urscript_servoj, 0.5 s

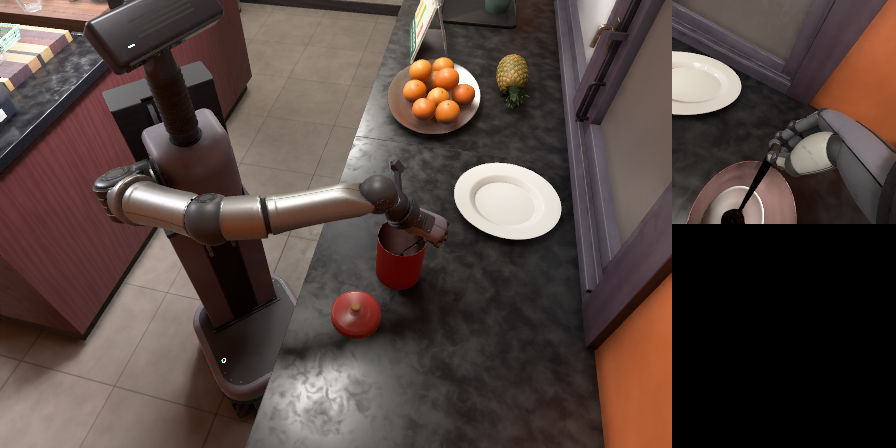R joints 110 -20 83 53 106 49 -133, 456 351 166, -25 31 -92, 81 58 -2, 0, tips 13 33 104, 20 46 105, 6 42 105, -8 34 55. Torso joints 757. Camera 868 -97 909, -56 31 -77, 51 86 -3
servoj([1.9158, -0.3436, 1.4481, 0.9282, 1.8503, 0.8621, -2.3195])
rq_move(255)
set_thumb([0.013, 0.033, 0.104])
set_index([0.020, 0.046, 0.105])
set_middle([0.006, 0.042, 0.105])
set_ring([-0.008, 0.034, 0.055])
set_torso([0.757])

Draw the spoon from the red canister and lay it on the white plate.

set_thumb([0.014, 0.049, 0.098])
set_index([0.018, 0.039, 0.102])
set_middle([0.005, 0.035, 0.101])
set_ring([-0.008, 0.034, 0.050])
